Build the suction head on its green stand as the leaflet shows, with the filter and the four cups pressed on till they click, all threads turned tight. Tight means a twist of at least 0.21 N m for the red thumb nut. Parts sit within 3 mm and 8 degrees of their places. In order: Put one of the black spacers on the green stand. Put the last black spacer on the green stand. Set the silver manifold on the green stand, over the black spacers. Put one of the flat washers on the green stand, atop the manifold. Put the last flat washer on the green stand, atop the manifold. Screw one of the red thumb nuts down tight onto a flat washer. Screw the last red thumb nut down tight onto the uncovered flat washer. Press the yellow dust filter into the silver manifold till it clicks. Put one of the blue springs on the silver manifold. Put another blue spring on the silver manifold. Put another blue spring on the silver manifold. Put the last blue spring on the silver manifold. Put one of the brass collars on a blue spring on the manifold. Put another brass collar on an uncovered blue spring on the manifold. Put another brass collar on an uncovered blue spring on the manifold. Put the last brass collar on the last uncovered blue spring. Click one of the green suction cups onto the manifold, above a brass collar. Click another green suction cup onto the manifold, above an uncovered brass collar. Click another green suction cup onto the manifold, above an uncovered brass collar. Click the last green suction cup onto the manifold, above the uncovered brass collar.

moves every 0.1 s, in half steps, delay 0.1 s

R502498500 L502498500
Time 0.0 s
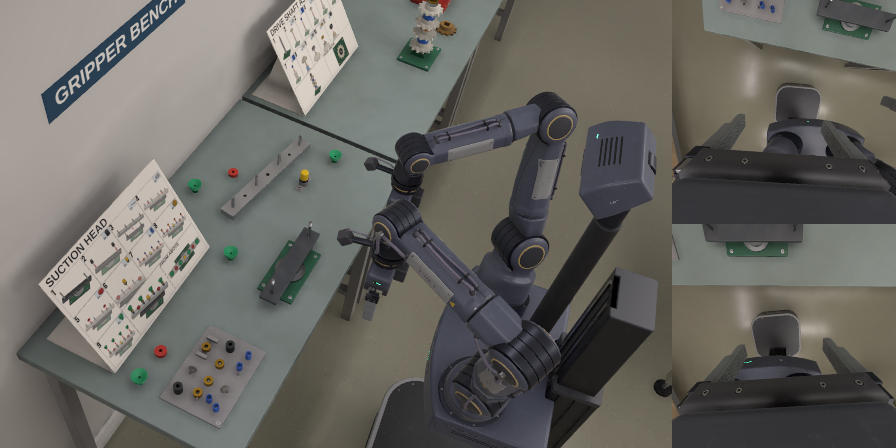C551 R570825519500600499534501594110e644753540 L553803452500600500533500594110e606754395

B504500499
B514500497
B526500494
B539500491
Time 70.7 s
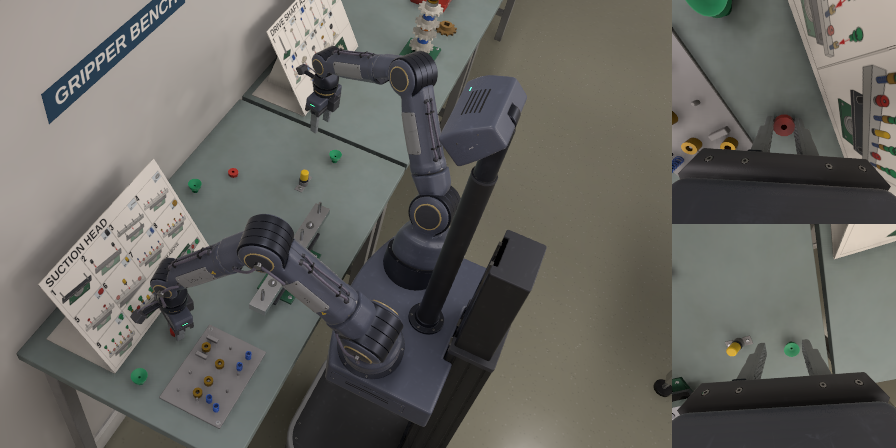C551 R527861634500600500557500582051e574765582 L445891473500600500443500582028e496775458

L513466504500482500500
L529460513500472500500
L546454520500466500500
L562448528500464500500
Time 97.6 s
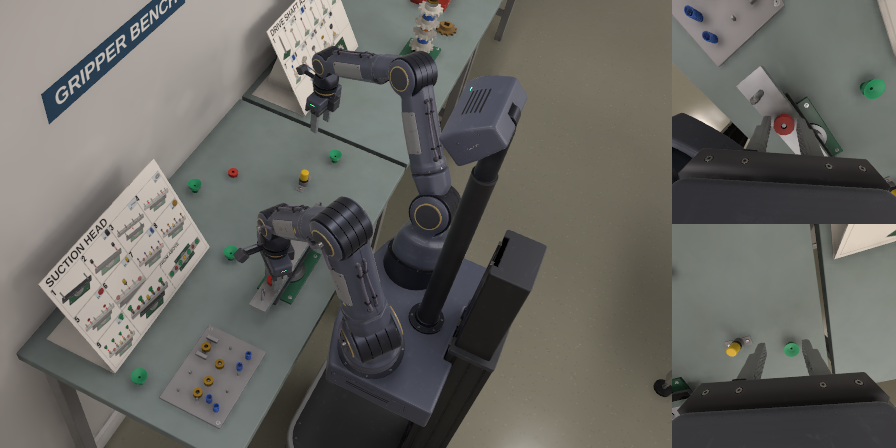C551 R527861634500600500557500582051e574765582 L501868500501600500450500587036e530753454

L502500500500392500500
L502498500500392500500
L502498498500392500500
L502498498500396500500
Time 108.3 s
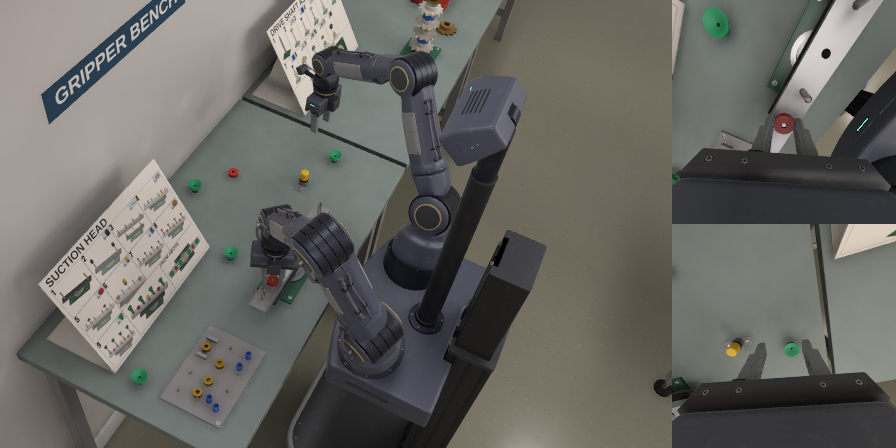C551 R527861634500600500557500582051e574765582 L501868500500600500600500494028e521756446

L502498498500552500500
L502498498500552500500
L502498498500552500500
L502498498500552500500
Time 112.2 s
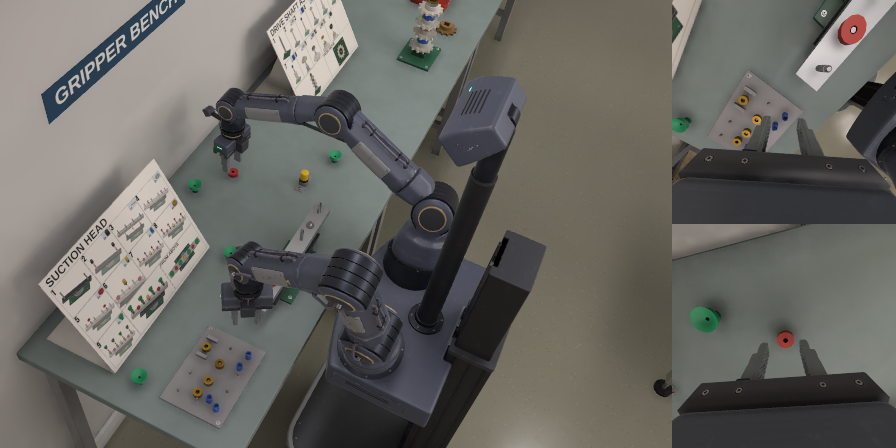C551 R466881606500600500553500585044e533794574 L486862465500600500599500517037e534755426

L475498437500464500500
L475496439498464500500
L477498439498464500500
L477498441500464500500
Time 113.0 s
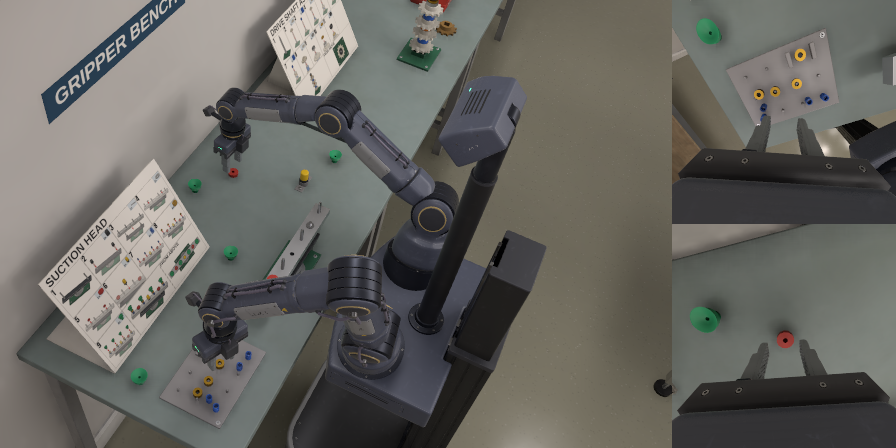C551 R466881606499600500553500585044e533794574 L475862438500600500574500567037e535755424

L485498462500464500500
L488500466500464500500
L489498472500464500500
L492498477500464500500
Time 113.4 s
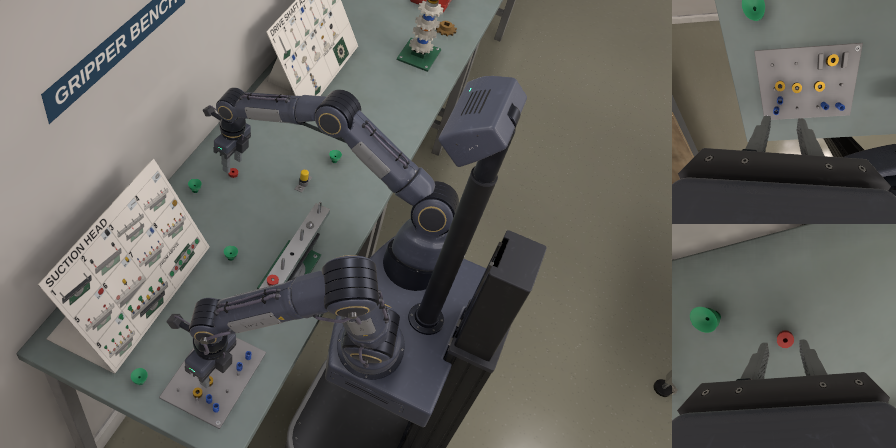C551 R466881606499600500553500585044e533794574 L471862430500600500553500585037e534756424

L495498485500466500500
L499498492500472500500
L502498498498482500500
L502498500498490500500
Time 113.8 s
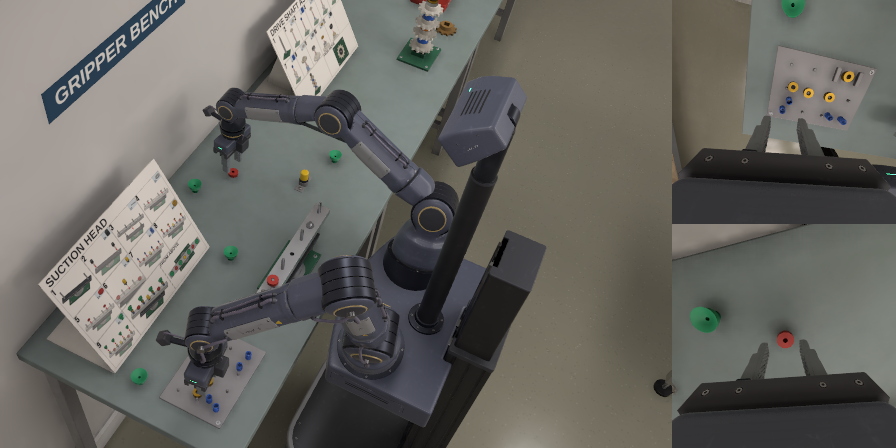C551 R466881606499600500553500585044e533794574 L469861426500600501530499595037e532756424

hold
hold
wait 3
L505498503
hold
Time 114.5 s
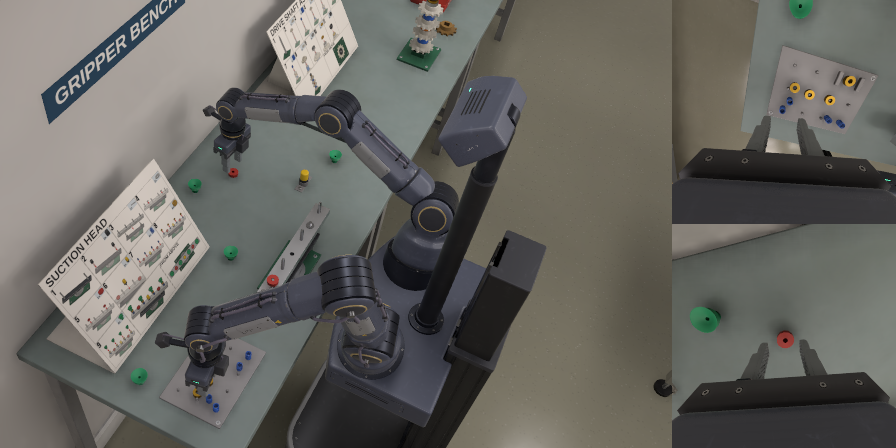C551 R466881606499600500553500585044e533794574 L469861426500600500525500597037e533756424

hold
R502502500
R504514501
R507526503
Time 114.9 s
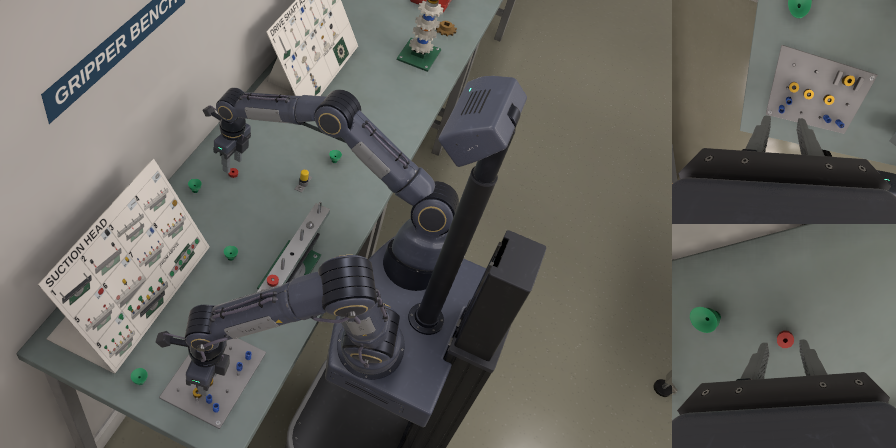C551 R466881606499600500553500585044e533794574 L470861426500600500526500597037e533756424

R506534501
R504536499500498500500
R502528500
R502518500500500500500
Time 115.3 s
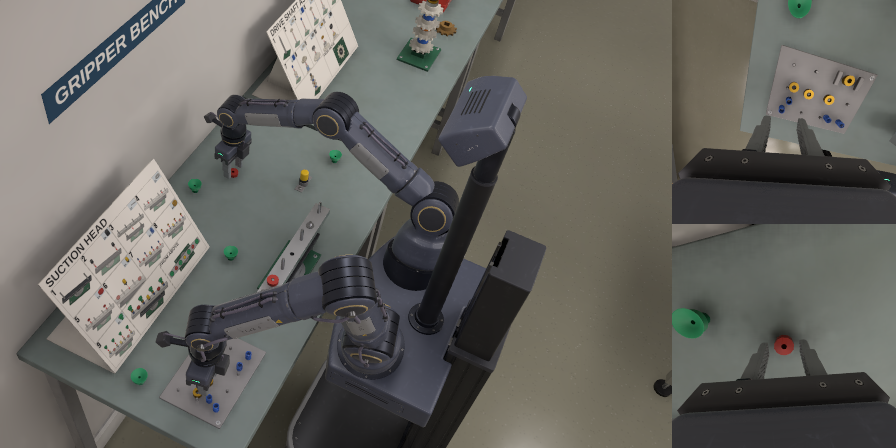C551 R467889606500600500552500585044e532798575 L470861426500600500526500597037e533756424

R502508500
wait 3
R502498502500500500460
R502498502500500500460
R504498499500500500460
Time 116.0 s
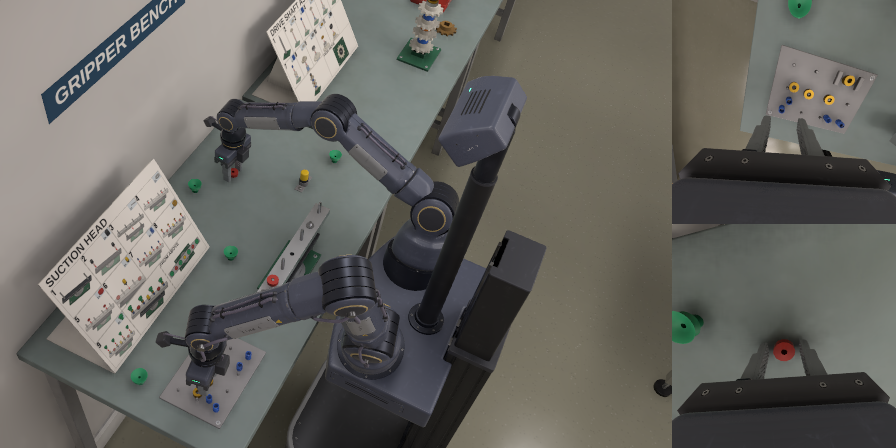C551 R467891606500600500553500585044e531798575 L470861426500600500526500597037e533756424

hold
R502498500
R502500500500500500470
hold
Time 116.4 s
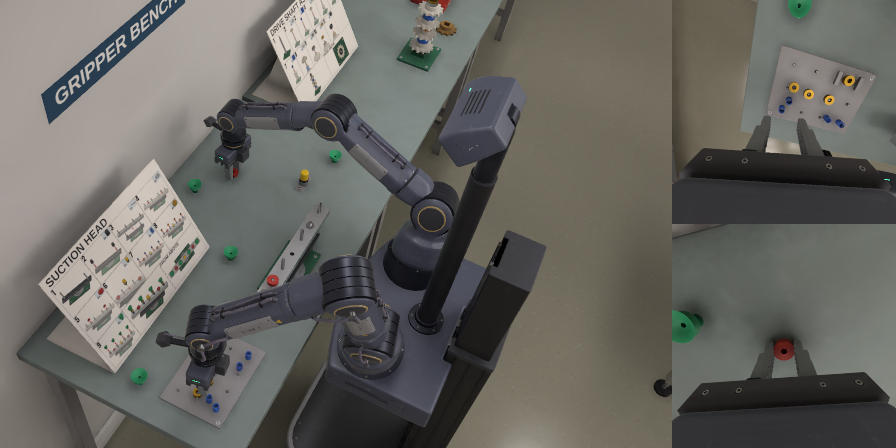C551 R467891606500600500553500585027e531798575 L470861426500600500526500597037e533756424

hold
R502492500500498500500
R504482499500494500500
R509472492500484500500
R517470483500472500500
R529470470500466500500
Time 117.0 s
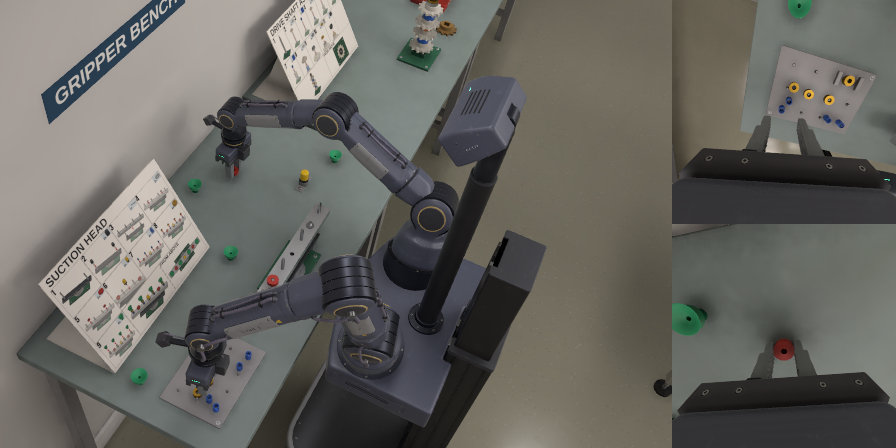C551 R468887605500600500545500589027e534794575 L470861426500600500526500597037e533756424

R543468458500464500500
R554466448500464500500
R562464436500464500500
R567464431500466498500
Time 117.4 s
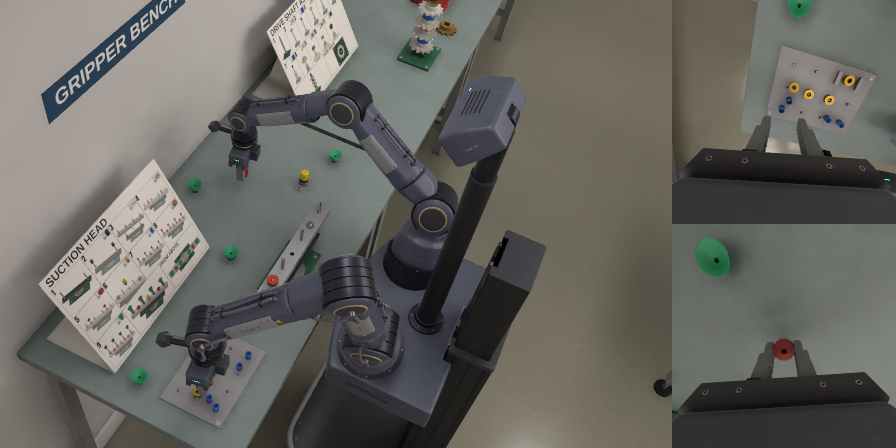C551 R476881597500600501522499598027e540783573 L470861426500600500526500597037e533756424

R571464429500466498500
R571466429498468498500
R572468426498468498500
R572470426500470500500
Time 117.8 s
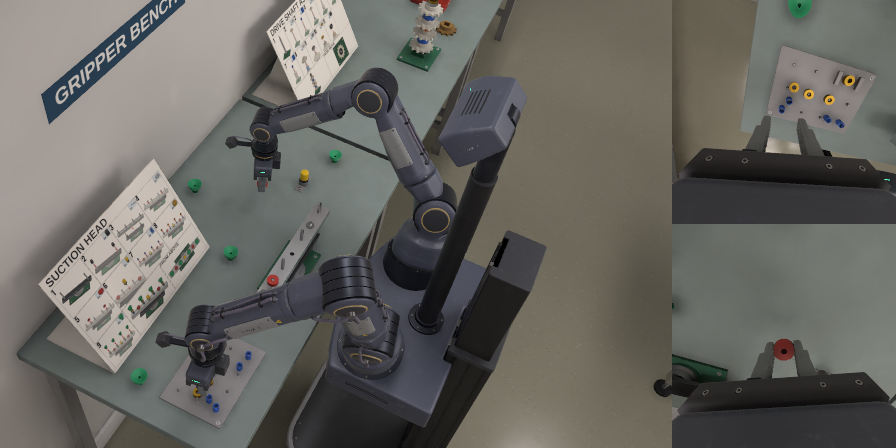C551 R491873581500600500496499600027e553768568 L470861426500600500526500597037e533756424

R572472426500468500500
R573472428500468498500
R571474429500466498500
R567478431500464498500
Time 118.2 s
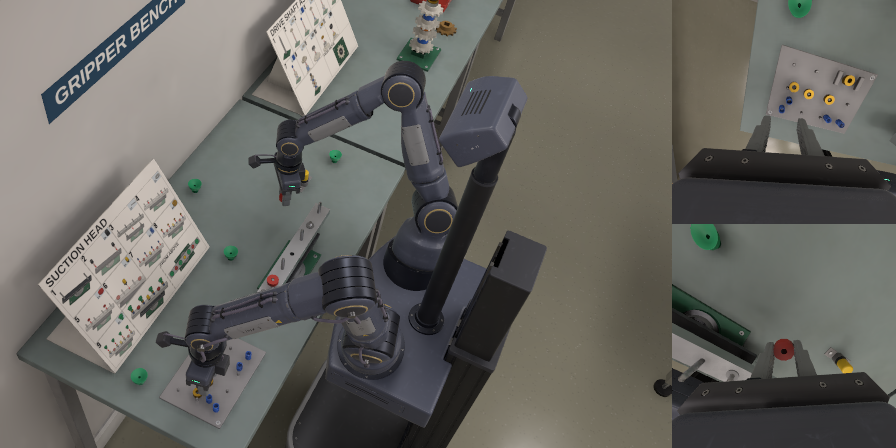C551 R509867563500600501469499595027e572757563 L470861426500600500526500597037e532756424

R559484441500466498500
R550488450500464498500
R540494460498464498500
R528498475498468500500
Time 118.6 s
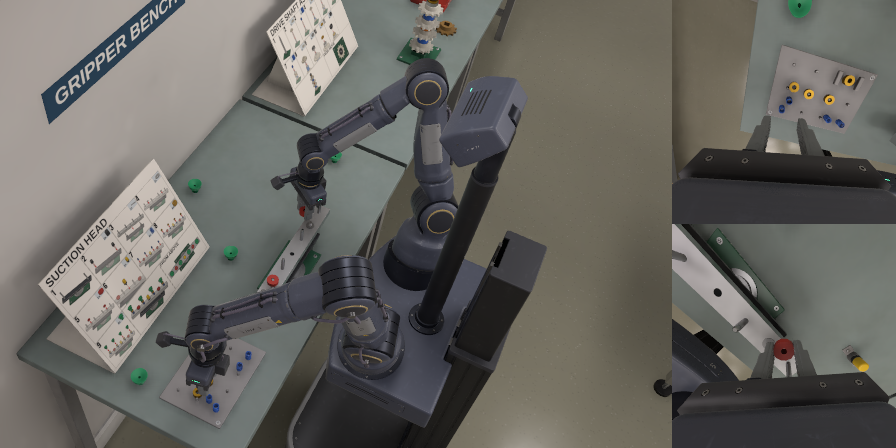C551 R521863550500600501444499583027e580755562 L470861426500600500526500597037e532756424

R514502487500478500500
R505502495500486500500
hold
hold
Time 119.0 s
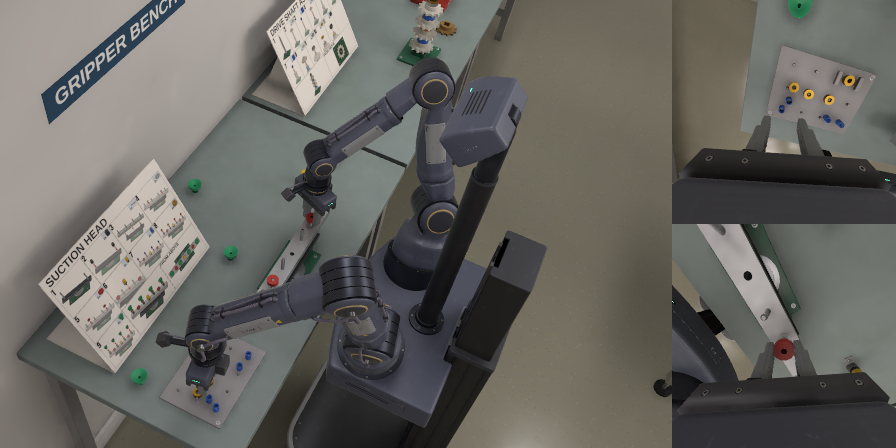C551 R523864547500600500432500573027e581755563 L469861426500600500526500597037e532756424

hold
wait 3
R502502500
R502506500
R502508500
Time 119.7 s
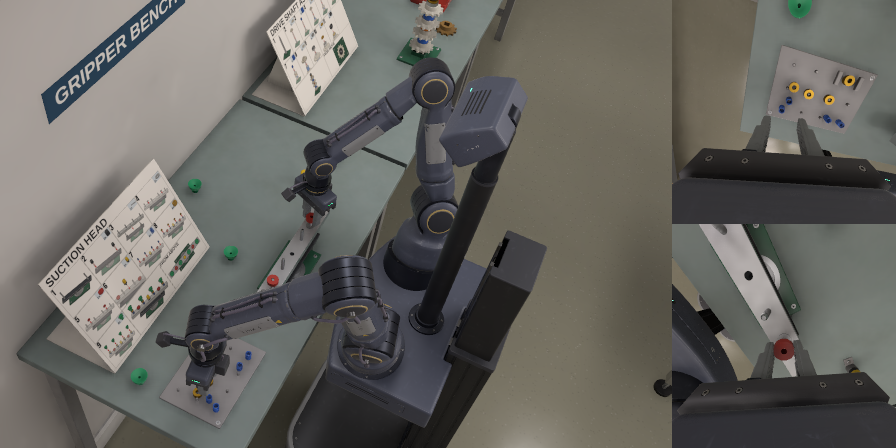C551 R523864547500600500432500573027e581755563 L470861426500600500526500597037e532756424

R502510502
R502510502
R502510500
R502510500
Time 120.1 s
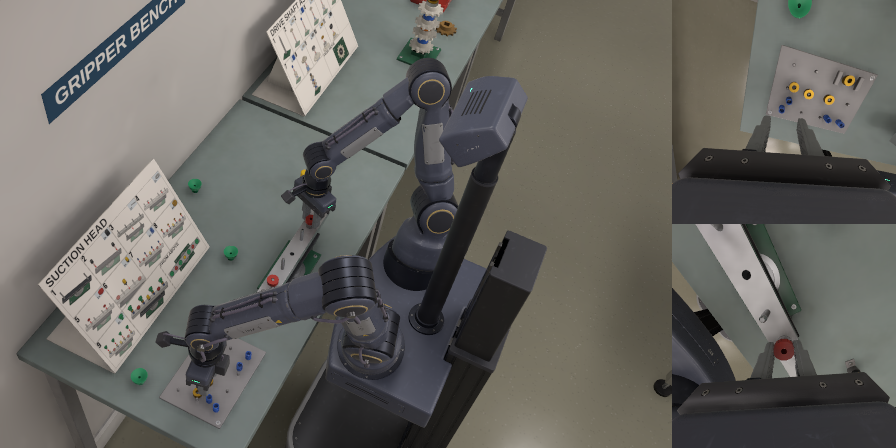C551 R523867547500600500432500573027e578755562 L470861426500600500526500597037e532756424

R502510500
R502508500
R502498500
hold
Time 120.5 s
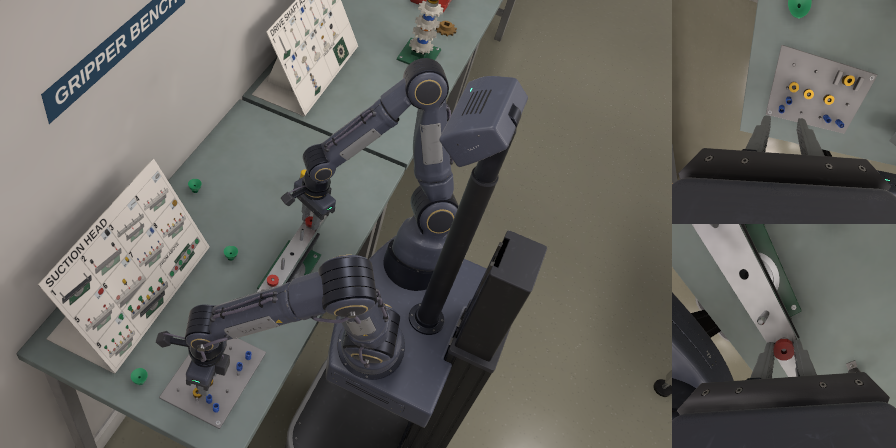C551 R523868547500600500432500573027e578755562 L470861426500600500526500597037e532756424

hold
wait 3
R502498500500542500500
R502498500500586500500
R502498500500600500500
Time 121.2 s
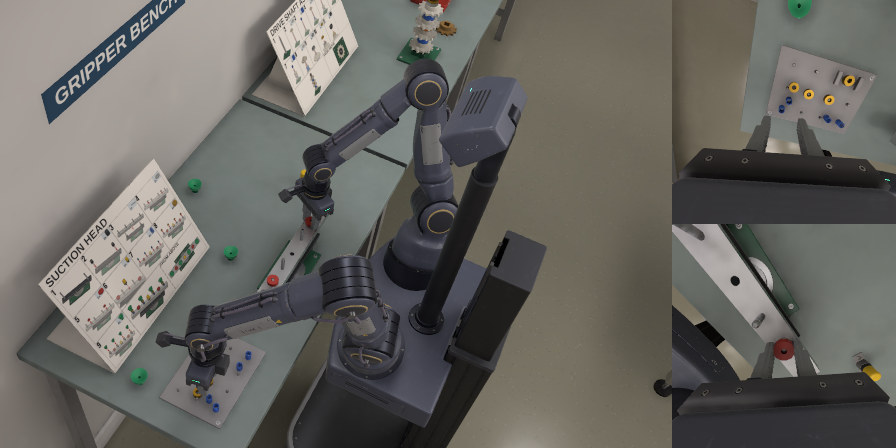C551 R523868547500600500459500591027e577755561 L470861426500600500526500597037e532756424

R502498500500598502500
R502498500500600502500
R502498500500602502500
R502498500500602502500
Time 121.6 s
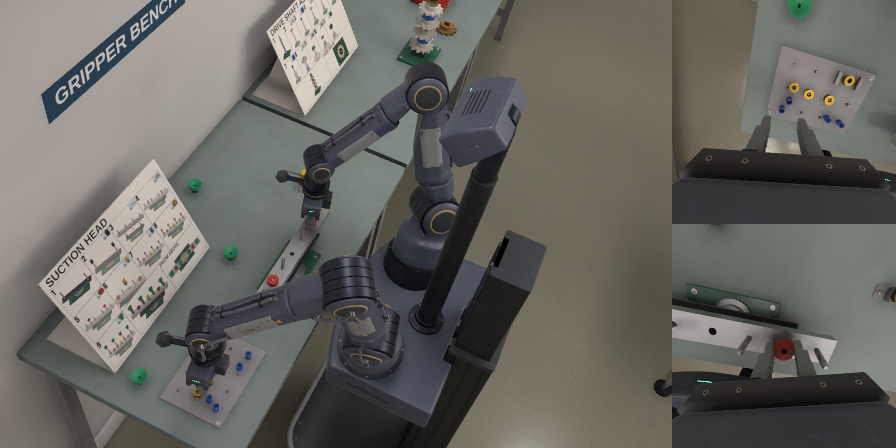C551 R523868547500600500533500594027e577754556 L470861426500600500526500597037e532756424

R502498500500602502500
R502498500500602502500
R502498500500600502500
R502498500500602502500
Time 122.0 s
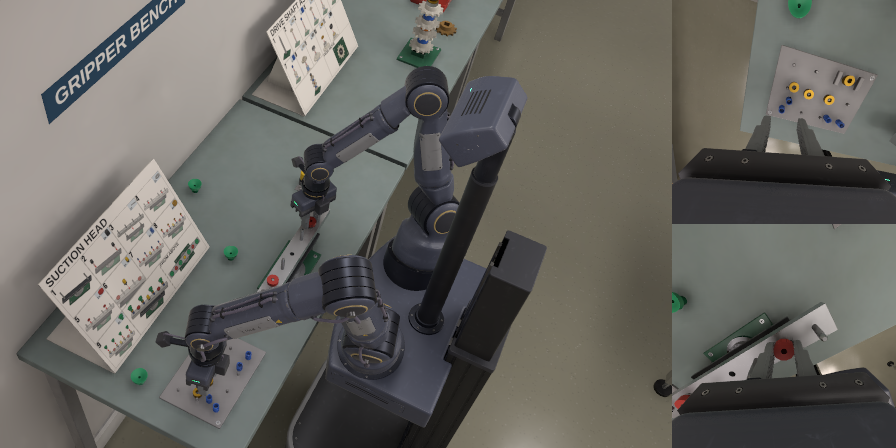C551 R523868547500600500585500552027e577753552 L470861426500600500526500597037e532756424

R502498500502600502500
R502498500502602502500
R502498500500600502500e499498458
R502498500500600502500
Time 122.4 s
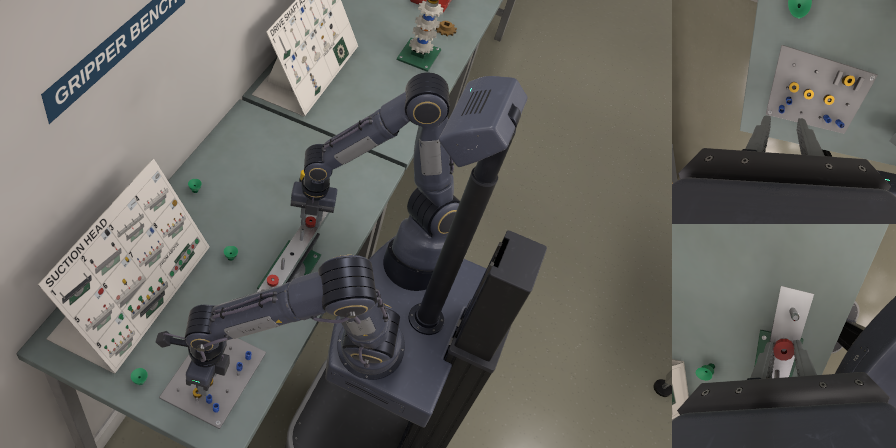C551 R523868547500600500597500478027e576752546 L470861426500600500526500597037e532756424

R502498500502600502500
R502498500502602502500
R502496500502592502500
R502496500500558502500
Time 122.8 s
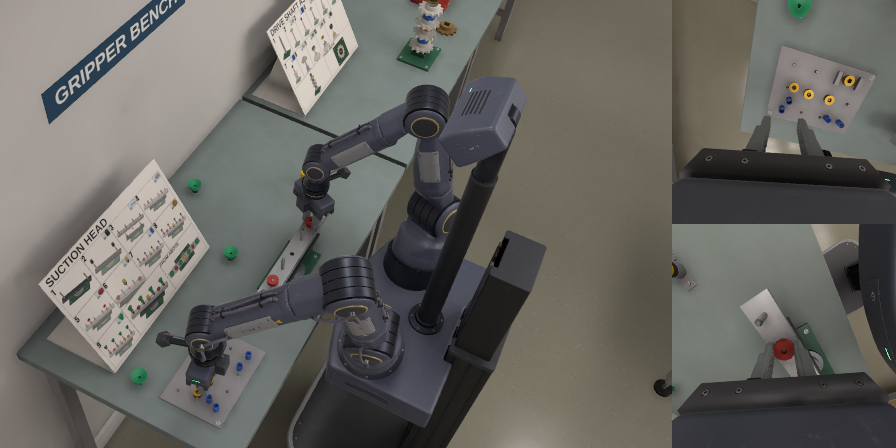C551 R523868547501600500548500412027e575753534 L469861426500600500526500597037e533756424

R502496500500520502500
hold
hold
R502498500500500500500
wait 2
